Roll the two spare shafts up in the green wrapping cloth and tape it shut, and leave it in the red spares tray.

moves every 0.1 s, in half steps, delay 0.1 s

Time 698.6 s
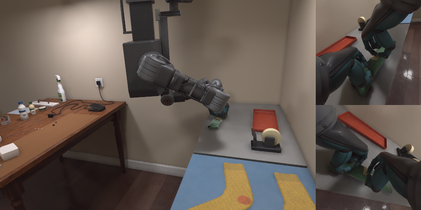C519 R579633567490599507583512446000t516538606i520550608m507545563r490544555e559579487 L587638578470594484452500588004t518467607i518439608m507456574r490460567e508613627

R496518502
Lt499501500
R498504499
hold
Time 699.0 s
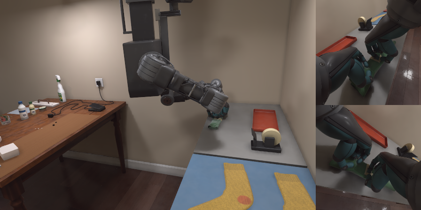C519 R578637568493600505584509446000t516538606i520550607m507545563r490544555e558580489 L587638578470594484452500588004t518467606i518439608m507456574r490460567e508613627

hold
R491500504497488498500
R484498506495476497500t502506497i500496497m500500502r500499502e510484499
R483492508497480498500t501496500i498508500m500498507r500499505 Lt500501500
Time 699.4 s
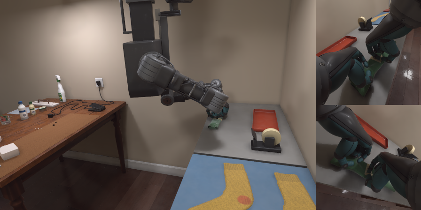C519 R577637569493600504587507451000t516538606i520550607m507545563r490544556e558580488 L587638578470594484452500588004t517467606i518439608m507456574r490460567e508613627

R487488509t501490501i497515500m500500508r500497507
R485492509502498501500t501488502i497516500m500501507r500499506
R482496510502500504500t500491502i498509501m500500505r500499505
R481498507502500504500t500496499m500500502r500499504
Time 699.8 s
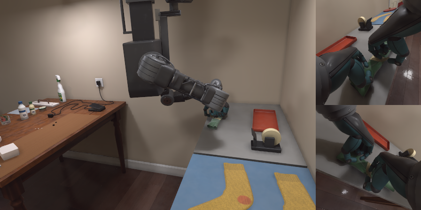C519 R574635570494600503590507457011t517529607i517566607m507544572r490541563e559578489 L587638578470594484452500588005t517467606i518439608m507456574r490460567e508613627

R486500507502500504500t500499499m500499502
R492502505t500501499 Lt501500500
R497498501t500505500i501496500
R505482496499500497500t500502499i501497498m500500499r500500499
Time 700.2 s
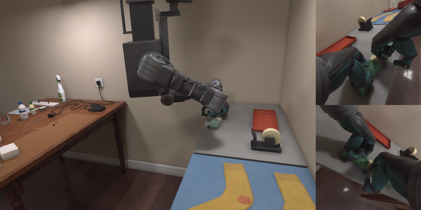C519 R571635572491600504590510457013t517527606i517567608m507543574r490540566e558579490 L587638578470594484452500588005t517467606i518439608m507456574r490460567e508613627

R515468491497500493500t500503500i500497500m499500500r500501500 Lt500499499
R541476481493500488500t500501499i500498499r500500499
R558496473493500486500t500502500i500499500r500500501 Lt500499500
R543520478495500490500i500498499m500501500r500500499e508490488 Lt500500501
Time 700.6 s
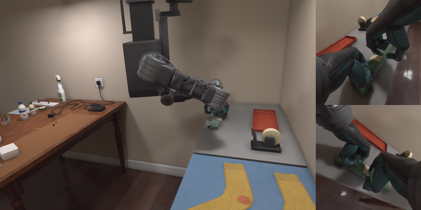C519 R577631569497600501590503456007t517531606i518563607m506543574r490540566e560577489 L587639578470594484452500588004t518466605i518439608m507456574r490460567e508613627

R516534489i500500501r500500501
R501534498t500501499i500498499r500500499
R499526502t500499500i500500501r500500501
R500514500 Lt499501501
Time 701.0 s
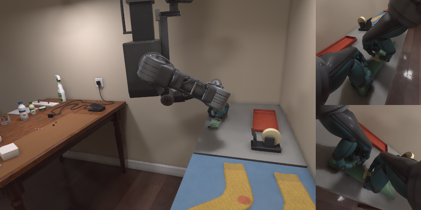C519 R581637566500600500590499456006t517532605i518562607m506544574r490540566e560577487 L587638578470594484452500588004t518466606i518439608m507456574r490460567e508614627

Rt500499501
hold
R497502501r500500499
R497492501
R497480501t500493501i499508501
